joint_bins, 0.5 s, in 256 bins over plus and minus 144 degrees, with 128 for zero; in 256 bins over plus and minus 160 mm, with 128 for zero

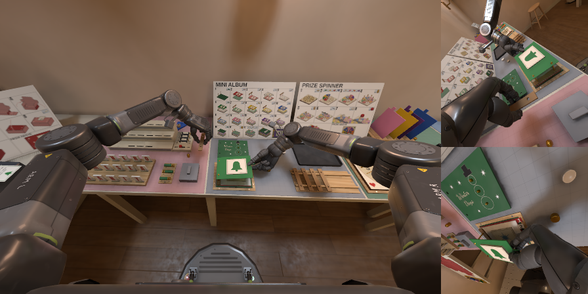R joints 78 40 -104 68 141 -72 73, 449 -126 80, -45 89 -7, 2 -7 -100, 0, tips 14 40 124, 24 53 125, 6 53 125, -10 43 56, -22 42 51. L joints 80 26 -85 62 114 -66 -64, 555 84 116, 0 -1 -100, 3 100 -1, 14, tips 15 -30 125, 24 -59 126, 6 -60 125, -10 -41 60, -21 -40 55. Torso joints 316. Base. Head 0 47. Camera 85 -1 605, 66 0 -75, 0 -100 0

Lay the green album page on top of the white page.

127 128 128 127 128 128 128 0 128 128 128 128 128 128 128 128 128 128 128 128 128 128 128 128 128 128 128 128 128 128 1 127 132 128 128 127 129 128 126 129 128 128 130 127 128 128 128 128 128 128 128 128
